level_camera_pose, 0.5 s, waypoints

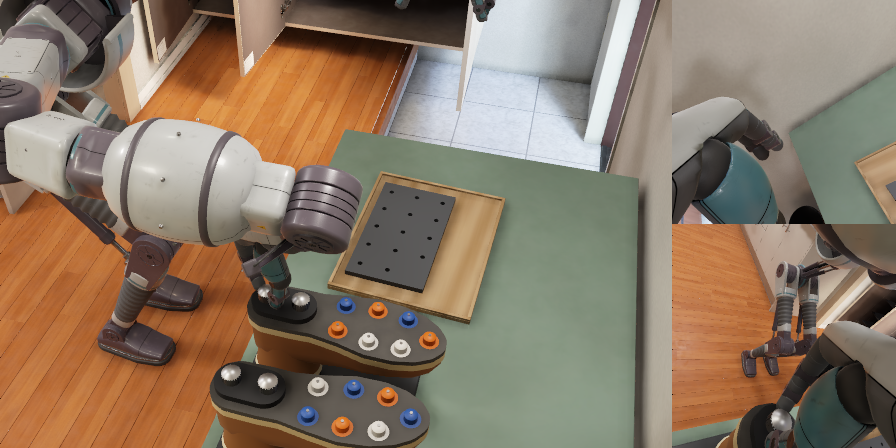R -99 855 775, 1 100 0, -58 0 82, 10, tips 21 34 153, 24 75 155, 9 54 92. L 186 706 1304, 0 100 0, -97 0 26, 119, tips 22 14 152, 30 -130 154, 6 -130 154. Base. Camera 1052, 0 69 73, 100 0 0
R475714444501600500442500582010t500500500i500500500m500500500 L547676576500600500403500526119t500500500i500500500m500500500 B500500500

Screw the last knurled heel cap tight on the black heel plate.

R476714444501600500487500599000t501514497i502486496m500499493 L547677576
